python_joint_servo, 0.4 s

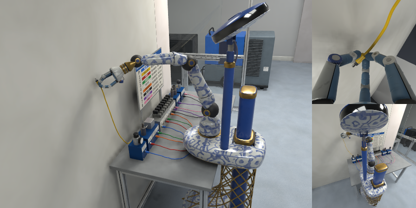R joints 13 20 51 74 4 26 -110, 632 342 1403, 67 65 -36, -70 71 0, 7, tips 0 -16 146, 7 8 144, -4 7 142. Torso joints 570. Base. Camera -193 1460 1928, 36 -82 -45, -93 -36 -7
arm.servo_j([0.222, 0.347, 0.893, 1.285, 0.064, 0.454, -1.926])
arm.gripper.move(0.007)
arm.move_thumb(0.000, -0.016, 0.146)
arm.move_index(0.007, 0.008, 0.144)
arm.move_middle(-0.004, 0.007, 0.142)
torso.move(0.570)
base.move(0.000, 0.000, 0.000)

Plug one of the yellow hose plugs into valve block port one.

arm.servo_j([0.196, 0.307, 0.863, 1.256, 0.051, 0.399, -1.866])
arm.gripper.move(0.010)
arm.move_thumb(0.000, 0.007, 0.133)
arm.move_index(-0.015, -0.008, 0.126)
arm.move_middle(0.013, -0.008, 0.127)
